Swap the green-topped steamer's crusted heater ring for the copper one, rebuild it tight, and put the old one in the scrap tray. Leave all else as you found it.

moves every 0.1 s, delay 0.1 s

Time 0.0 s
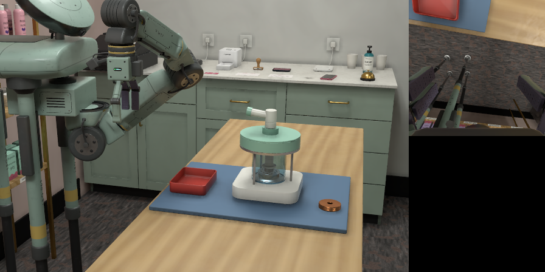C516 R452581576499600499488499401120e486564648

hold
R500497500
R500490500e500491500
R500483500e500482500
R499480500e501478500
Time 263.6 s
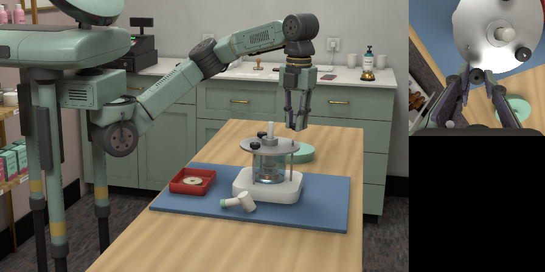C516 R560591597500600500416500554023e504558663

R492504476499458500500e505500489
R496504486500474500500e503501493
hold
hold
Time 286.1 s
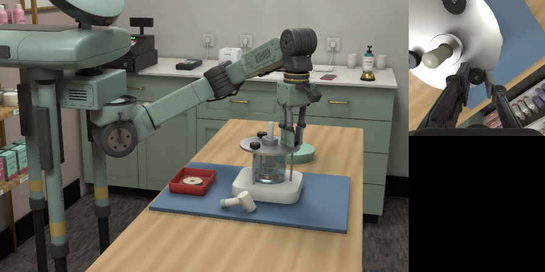C516 R558599589500600499592500540023e515574659

R500500501501557500500e501500498
R500500501501557500500e499496499
R500500501501556500500
R500500501501556500500e502503499
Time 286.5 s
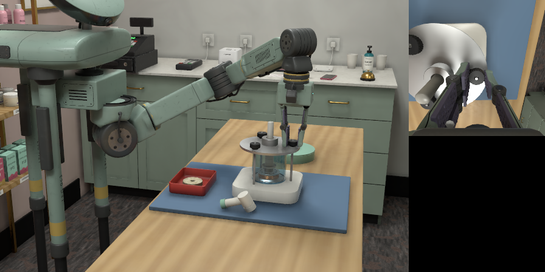C516 R558599588500600500592500461023e515573659

R501500501501556500500e499498500
R501500501501556500500
R501500501501556500500e499499500
R501500501501557500500e498497501
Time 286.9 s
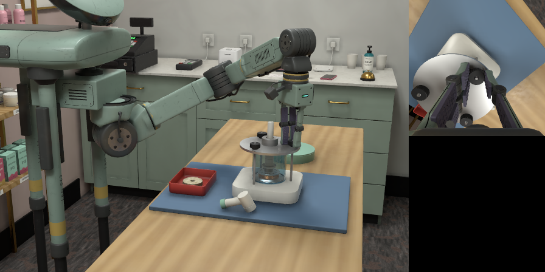C516 R558599588501600500534500406023e515574659

R501500501501552500500
R500500500500534500500
R500500500500514500500
hold
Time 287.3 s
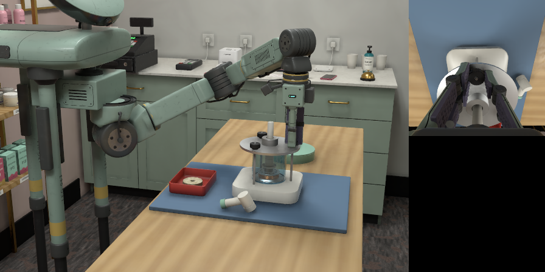C516 R558599589501600500467500405023e515574659

hold
R501500500500501500510
hold
hold
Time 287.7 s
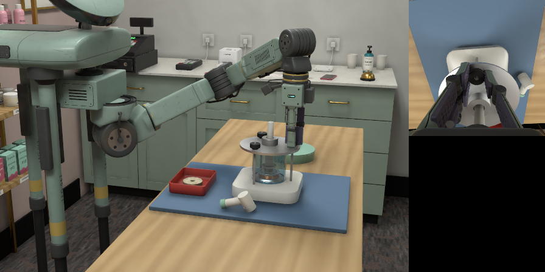C516 R558599589501600500465500406024e515575659

hold
hold
hold
R500488501
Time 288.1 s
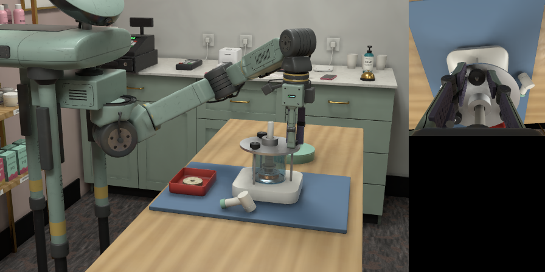C516 R558599589501600500464500407033e515575659

R500477503500500500521
R501474512500498500500
R504480525500495500500e489487512
R507491540500492500500e487492525
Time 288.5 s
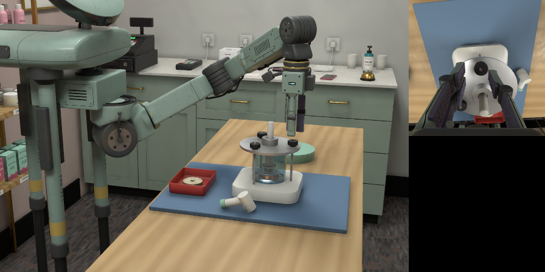C516 R558590592501600500466500406041e514571658

R508501548500490500500
R508510552500490500500
R509514553500490500500
R508517551500490500500
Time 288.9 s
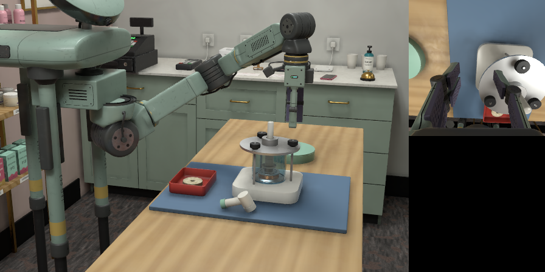C516 R562591613501600500480500402054e508570671

R508519551501489500500e479501532
R508520549501490501500e478498528
R508520549500490501500e482505526
R508522548500491500500
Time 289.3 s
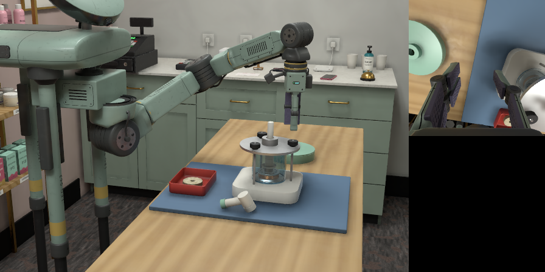C516 R565600634500600500495500400054e500573685

R508524549500491500500
R508523548500490500500
R508524547500490500500
R508525548501490500500
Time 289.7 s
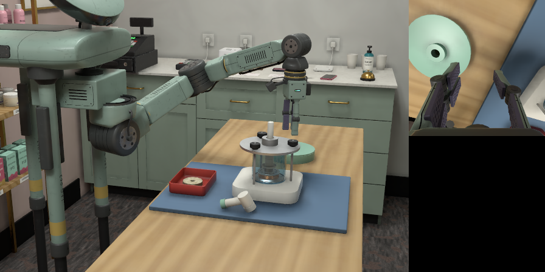C516 R568609655500600499509499400054e494578695

R508525546501491500500
R506521539500493500500e489507511
R504517529500494500500e489497507
R502508516e492493503
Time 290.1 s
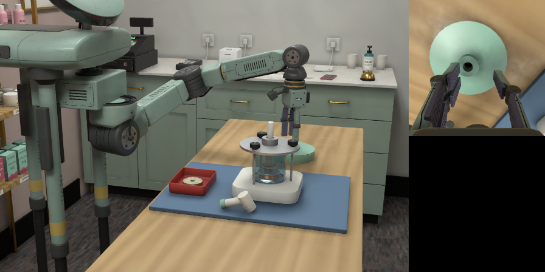C516 R571620673500600499521499402054e489584701

R501502505
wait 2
R500500500
R500501500
R500508500
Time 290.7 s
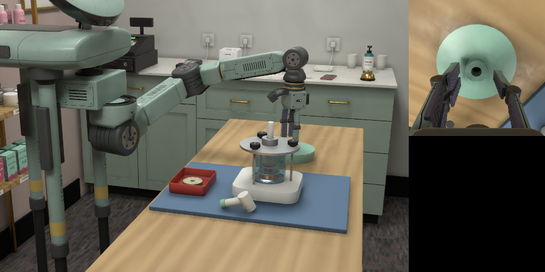C516 R571621676500600500523500403054e488582702

R500515500
R500515500
R500512500
hold
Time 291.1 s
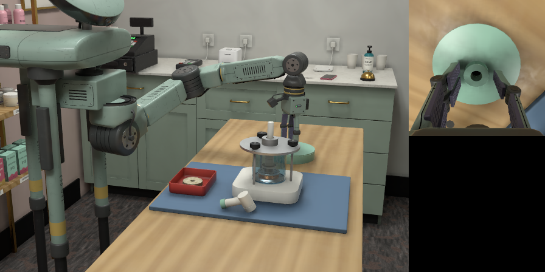C516 R571626676500600500523500403054e488584703

hold
R500500500
R500500500500500499474
hold
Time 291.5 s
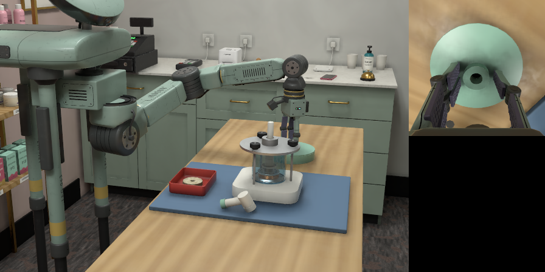C516 R571627676500600500523500403054e487585703

R500500500500500500500
hold
hold
hold
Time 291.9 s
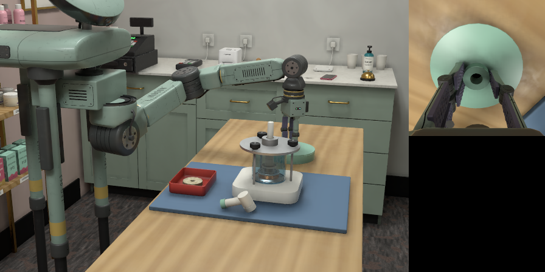C516 R571627676500600500523500403040e487585703

hold
hold
hold
hold
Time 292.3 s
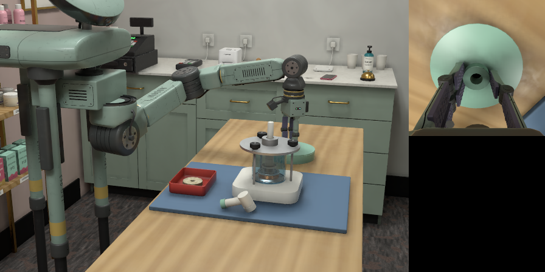C516 R571627676500600500523500403039e487585703

R499489497
R497476493500501500500
R495464485500503500500
R492458478500504500500
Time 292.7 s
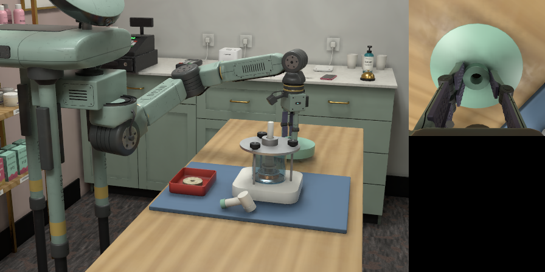C516 R571621674501600500522500402039e487583702

R491457472500505500500
R490459471500505500500
R489460468500505500500
R488462466500506500500
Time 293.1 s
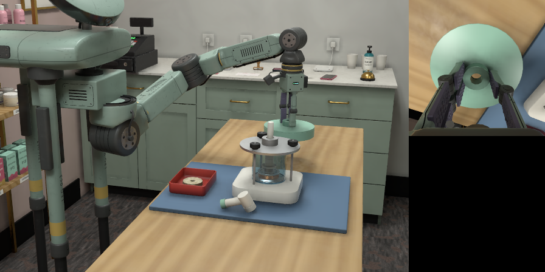C516 R567603662501600500515500401039e489574697

R488465465500506501500
R488466463500506501500
R487469462500507500500
R487471460500507500500e504482480
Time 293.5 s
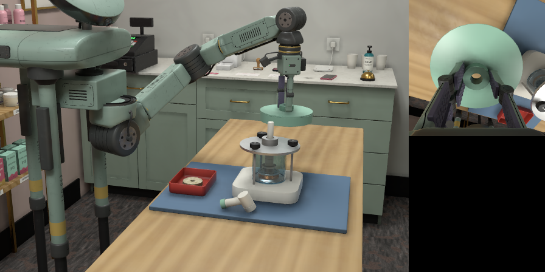C516 R562588646500600500506500400039e491566690

R486473458500507500500e505482478
R485476456500507500500e506485477
R485482456499508500500e507489479
R484487453499509500500e509493479
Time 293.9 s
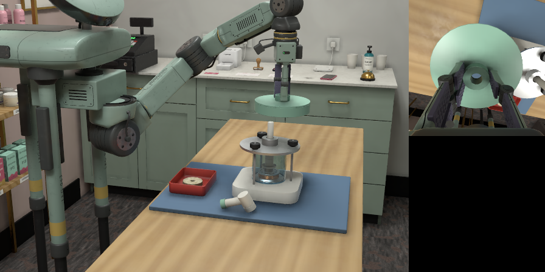C516 R555577628501600500495500400039e494558680

R484493453499508499500e512497480
R484498452499508500500e513500479
R484502451500509501500e515500476
R485506454500508500500
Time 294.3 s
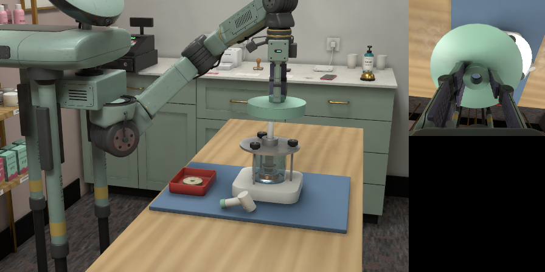C516 R549574607501600500483500402039e498556671

R487510462500506500500
R491510473500505500500
R496506486
hold
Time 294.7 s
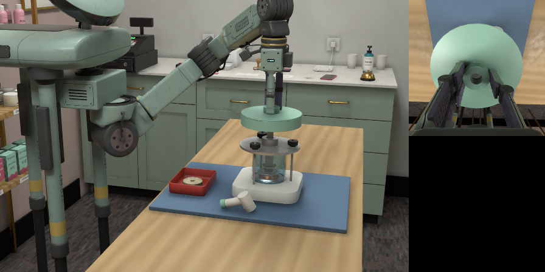C516 R544578593501600500473501404039e503557663

R500500500
hold
R500501500
R500506501
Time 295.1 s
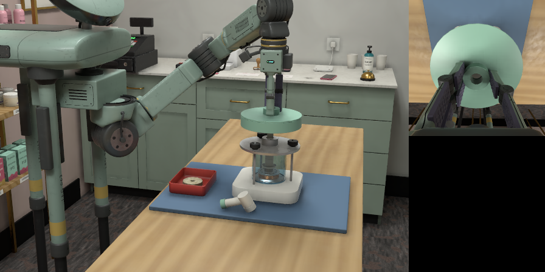C516 R544578592501600500474500404039e504557663

R500511501
R500512500499500501500
R500513500
R500517500
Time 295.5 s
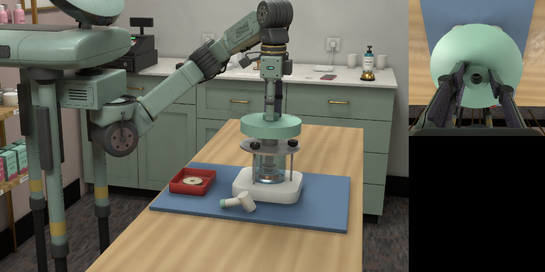C516 R544583592500600499474499404039e504559665

R500520500
R500518500
R500512500
R500506500
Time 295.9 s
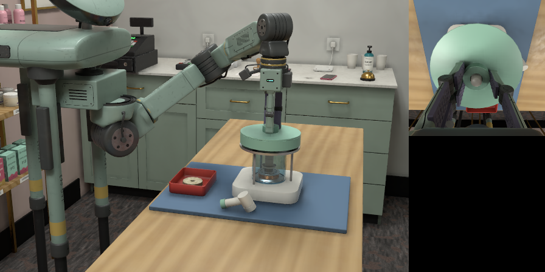C516 R544591592500600499474499404039e506562667

hold
hold
R500501500500500500514
hold
hold
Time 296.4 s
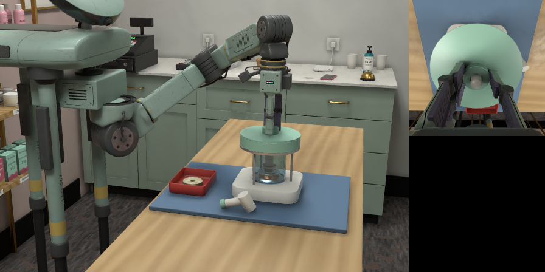C516 R544591592500600499474499404040e506563668

hold
hold
hold
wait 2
R500489500
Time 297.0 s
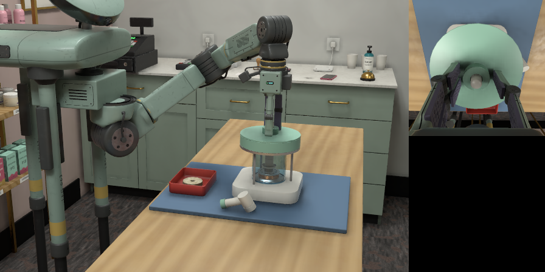C516 R544591592500600499474499404054e506563668

R499478499500500499492
R493472491501501496500
R486474481501501492500
R479483471502502487500e496487485
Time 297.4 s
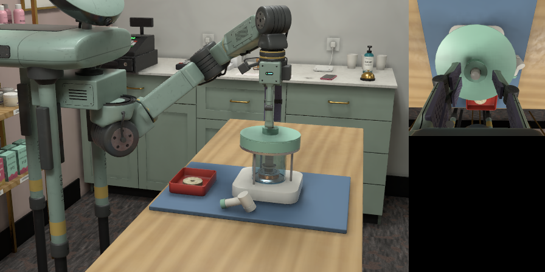C516 R543584591502600500473500404047e505560665

R474495465502502484500e502494483
R472508461502501484500e506499481
R473518462502501484500e507500480
R476527466501501485500e509503480
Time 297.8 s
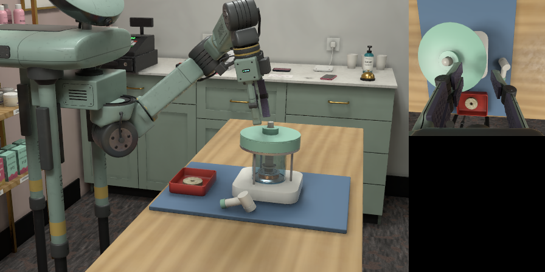C516 R533581577523597503472509404046e505556658

R478533470500501487500e515512478
R482539475500500490500e515514479
R486544480500500492500e512512482
R490546486500500494500e517523484
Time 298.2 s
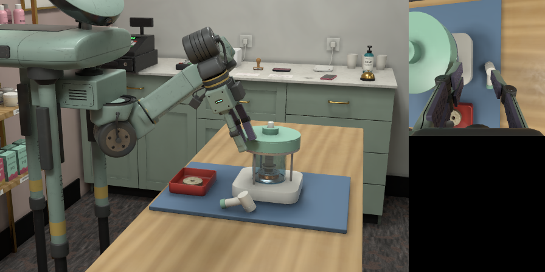C516 R524595564542591504474516405046e510559648

R492547490500500496500e518526486
R496541494e512520492
R498530498
R499516500
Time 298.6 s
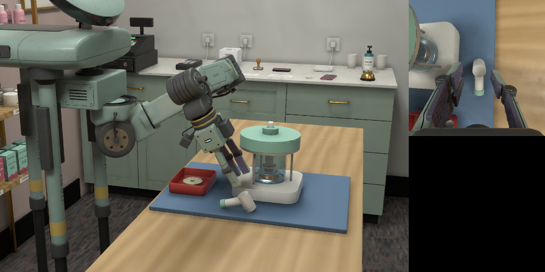C516 R520614559548587505476519405046e516568642

hold
hold
hold
R504506500500499499500
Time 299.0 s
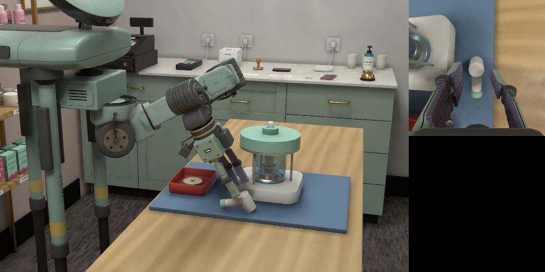C516 R520618559548588505476519405046e517569642

R508513500
R511521500501499500500
R513523501
R511519502
